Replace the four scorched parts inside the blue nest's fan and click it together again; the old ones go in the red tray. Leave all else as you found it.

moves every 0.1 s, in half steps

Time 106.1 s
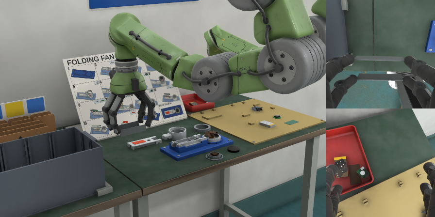C518 R550614662507585552597482518126t518426647i518574647m482574647r482426647e587567564 L474600517500600500584500555075t518543646i518452646m482454646r482546646e528556465

R494526508
R497508500
hold
hold
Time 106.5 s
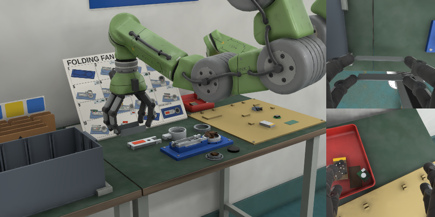C518 R549618664506585553597482518126t518426647i518574647m482574647r482426647e587567565 L474600517500600500584500555075t518543646i518452646m482454646r482546646e528556465

hold
hold
R497516505493500498500
R492532512489500496500
R493538511490500498500
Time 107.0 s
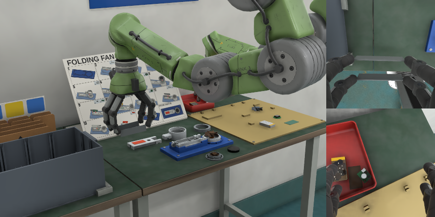C518 R549620664507586550596482519126t518426647i518574647m482574647r482426647e585564568 L474600517500600500584500555075t518543646i518452646m482454646r482546646e528556465

R497538505
R499528508500500500500
R496512517506500501500
R494502524508500504500
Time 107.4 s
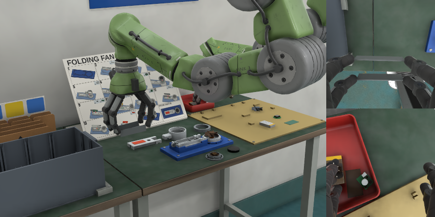C518 R548627667508588548596481519126t518426647i518574647m482574647r482426647e583562572 L474600517500600500584500555075t518543646i518452646m482454646r482546646e528556465

R491500526508500504500
R490500529510500502500
R491500526508500501500
R496500514506500501500
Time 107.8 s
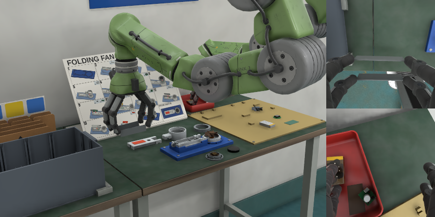C518 R545627674506584553597482518126t518426647i518574647m482574647r482425646e581558576 L474600517500600500584500555075t518543646i518452646m482454646r482546646e528556465

R500500503
hold
hold
R505480491r500502501
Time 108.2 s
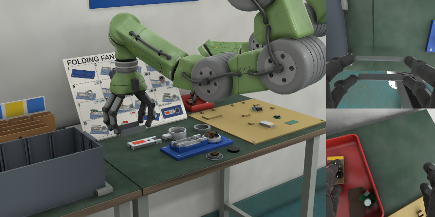C518 R545627675505584554597482518126t518426647i518574647m482574647r482425646e581558576 L474600517500600500584500555075t518543646i518452646m482454646r482546646e528556465

R512464480
R531458474493502498500r500501500
R550466476486504496500
R557476481483506496500
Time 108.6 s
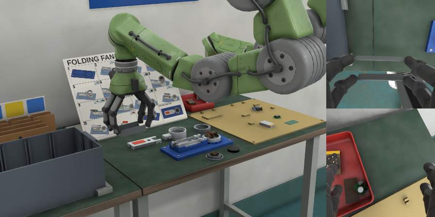C518 R549621671506586551597482518126t518426647i518574647m482574647r482427647e585562572 L474600517501600500584500555075t518543646i518452646m482454646r482546646e528556465

R548488483485504494500r500499500
R529494491
R510498497496502498500
hold
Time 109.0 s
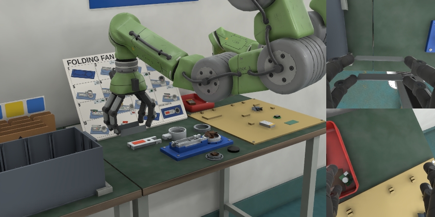C518 R557620668510589544597481517126t518426647i518574647m482574647r482426647e587562572 L474600517500600500584500555075t518543646i518452646m482454646r482546646e528556465

R500496497
hold
R503496500500496500500
R506500513500478500500
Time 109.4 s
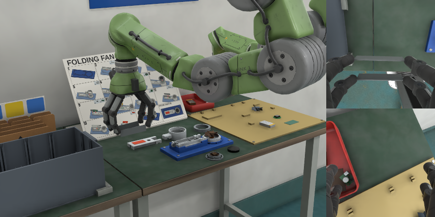C518 R557619668510590544597481518126t518426647i518574647m482574647r482426647e587562573 L474600517500600500584500555075t518543646i518452646m482454646r482546646e528556465

R507502528500460500500
R507506533501454502500
R507512530501458502500
R506520516500474500500
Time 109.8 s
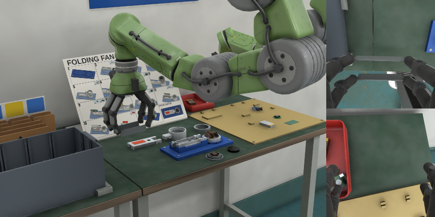C518 R558621674498590545589481542126t518426647i518574647m482574647r482426647e591560576 L474600517500600500584500555075t518543646i518452646m482454646r482546646e528556465

R503526503
R499522498503498500500
R496516498
R490506501
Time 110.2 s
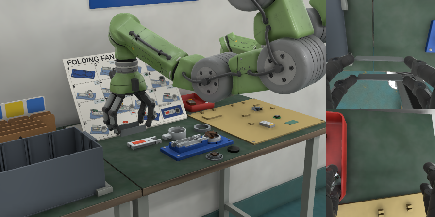C518 R558626676495589545585481549126t518426647i518574647m482574647r482426647e591561577 L474600517500600500584500555075t518543646i518452646m482454646r482546646e528556465

R488500505
R492498509
R497498513
R495498507
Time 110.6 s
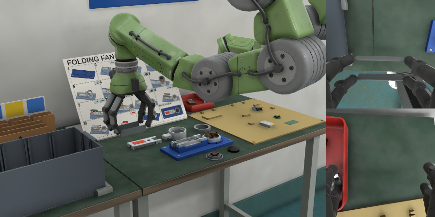C518 R556627678495589545585481549126t518426647i518574647m482574647r482426647e590558580 L474600517500600500584500555075t518543646i518452646m482454646r482546646e528556465

R487496497503502503500
R483498488505504503500
R483498483505504503500
R486496483504504502500
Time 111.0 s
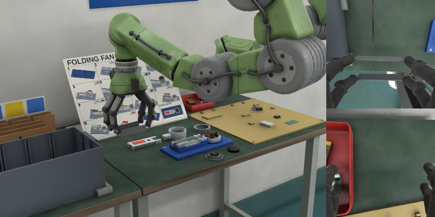C518 R553627677494588547587481546126t518426647i518574647m482574647r482426647e589559578 L474600517500600500584500555075t518543646i518452646m482454646r482546646e528556465

R493492488504502502500
R498478494
R502462496501500502500
R503456497
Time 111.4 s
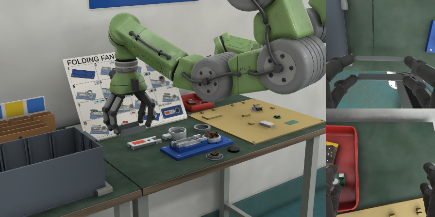C518 R552623676493587549587481545126t518426647i518574647m482574647r482426647e589561575 L474600517500600500584500555075t518543646i518452646m482454646r482546646e528556465

R505462496
R503474497
hold
hold
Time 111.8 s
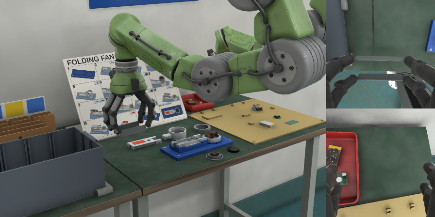C518 R553618676493587549587482545126t518426647i518574647m482574647r482426647e589561575 L474600517500600500584500555075t518543646i518452646m482454646r482546646e528556465

hold
R501506510
R501514523
R502526522
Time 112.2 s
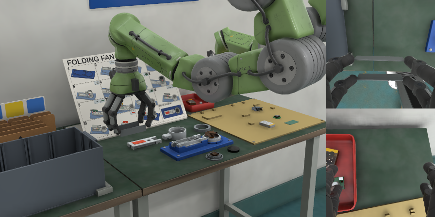C518 R553620679493587549587481545126t518426647i518574647m482574647r482426647e589559577 L474600517500600500584500555075t518543646i518452646m482454646r482546646e528556465

R503532513
R503532503
R499522498
R492512491
